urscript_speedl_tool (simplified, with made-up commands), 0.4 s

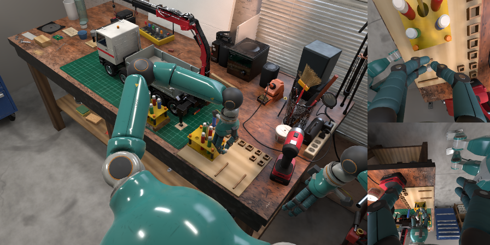R 341 746 478, -25 94 22, -67 0 -74, 110, tips 0 -64 146, 12 63 147, -12 63 147. L 152 822 733, -1 100 0, 88 1 48, 4, tips 0 12 145, 12 -6 146, -12 -11 147. Base. Camera 1735, 0 69 73, 100 0 0

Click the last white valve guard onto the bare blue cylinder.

right: speedl(in_tool([0.000, 0.000, 0.000, 0.00, 0.00, 0.00]), a=5)
right: rq_move(33)
right: set_thumb([0.000, 0.000, 0.000])
right: set_index([0.000, 0.000, 0.000])
right: set_middle([0.000, 0.000, 0.000])
left: speedl(in_tool([0.143, 0.060, -0.144, 0.03, -0.03, -0.50]), a=5)
left: rq_move(255)
left: set_thumb([0.000, 0.000, 0.000])
left: set_index([0.000, 0.000, 0.000])
left: set_middle([0.000, 0.000, 0.000])
set_base([0.000, 0.000, 0.000])
